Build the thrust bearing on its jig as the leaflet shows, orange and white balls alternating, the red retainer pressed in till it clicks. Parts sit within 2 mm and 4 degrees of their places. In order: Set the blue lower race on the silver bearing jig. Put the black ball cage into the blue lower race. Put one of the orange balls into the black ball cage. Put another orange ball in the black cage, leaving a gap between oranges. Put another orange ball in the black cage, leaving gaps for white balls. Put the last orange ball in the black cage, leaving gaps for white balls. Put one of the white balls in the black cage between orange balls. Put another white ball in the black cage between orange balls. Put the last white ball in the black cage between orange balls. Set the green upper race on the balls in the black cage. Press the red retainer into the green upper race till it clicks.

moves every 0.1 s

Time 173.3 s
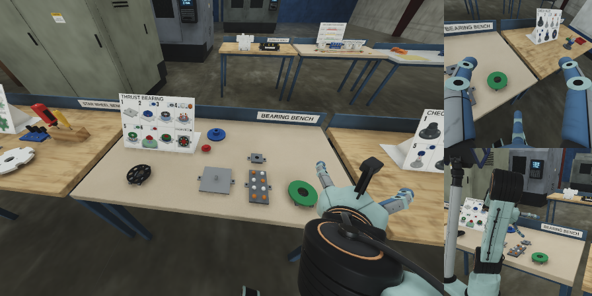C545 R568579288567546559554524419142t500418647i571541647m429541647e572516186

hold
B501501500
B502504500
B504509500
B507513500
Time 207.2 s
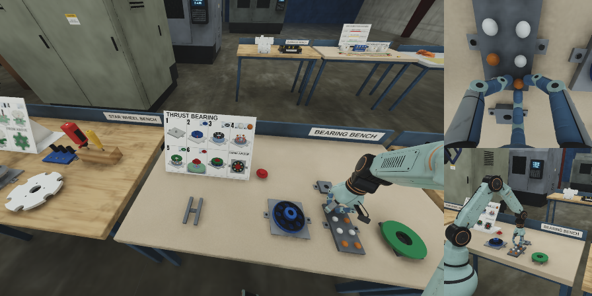C545 R608652313500600500417500555020t500482647i516509646m484509646e573531260

Rt500505500i496498500m504498500
Rt500502499i498499499m502499499
Rt500505498i494496497m506496497
Rt500507496i490494494m510494494
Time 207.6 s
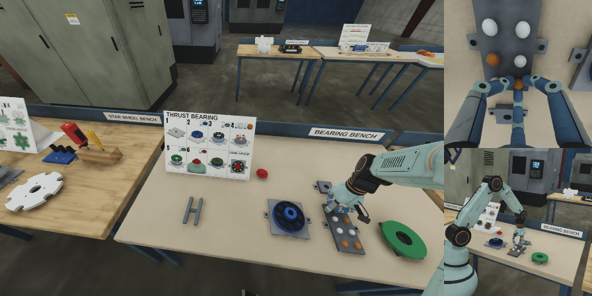C545 R608652313500600500417500555016t500485647i514508646m487508646e573531260

Rt500505497i493496496m506496496
R500496500
R499487500m505497497
R492478501500501500500
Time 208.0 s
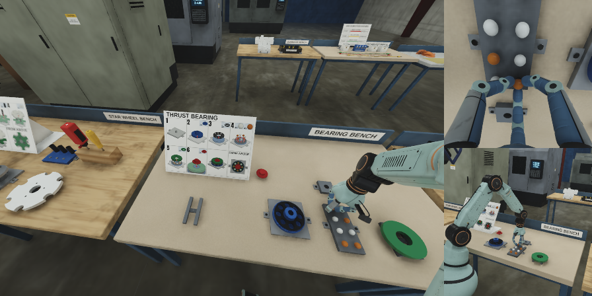C545 R607650313500600500417500555015t500485646i514508646m487507645e573530259

R479472502
R465475502500501500500
R454485502500502501500
R450492503500503501500
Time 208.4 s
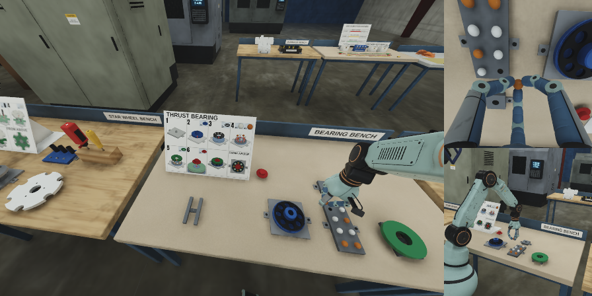C545 R594640314500600500418500557015t500485646i514508646m487507645e565524253

R449495503t500506497i493495496m507497496
R448496503500502500500t500507497i491495496m509496496
R449498503t500506498i493495497m507497497
R456506502500501501500t500506497i491495495m508496496
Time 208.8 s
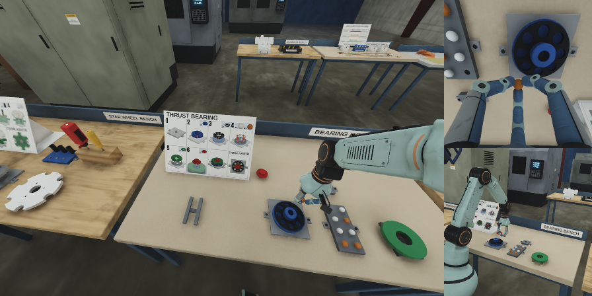C545 R571639315501600500420501560015t500485646i514508646m487508645e557521250

R470518501t500507497m509495496
R485522501i490494495
R495518501t500505498i493495496m507496497
R499511500t500504498i494496497m505497497
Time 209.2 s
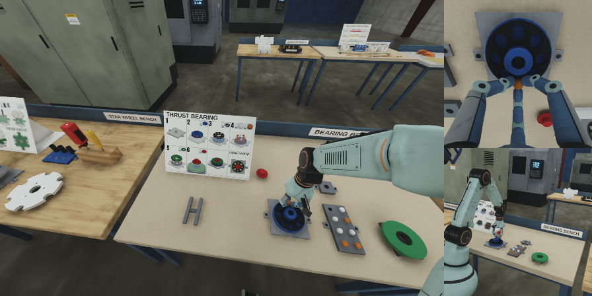C545 R563646316500600500420500560014t500485646i514508646m487507646e555523254

hold
hold
Rm506498498
hold
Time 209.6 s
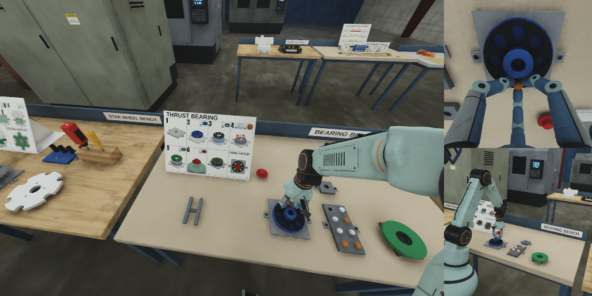C545 R563648316500600500420500560015t500485646i514508646m487507645e555523255

Rt500502499i497498499m503499499
Rt500499500i499500500m500499500
Rt500498500i502501500m498501500
Rt500497500i503502500m497502500
